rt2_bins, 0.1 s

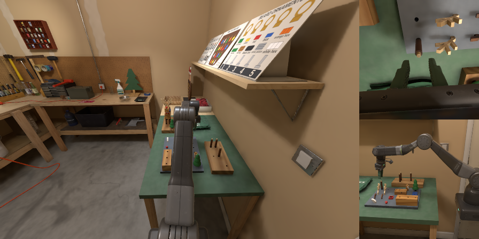R 802 -131 139, 14 0 -99, -1 100 0, 34. Base. Camera -76 -2 693, 88 -2 -47, -2 -100 0

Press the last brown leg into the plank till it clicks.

0 128 128 121 128 128 128 177 128 128 128
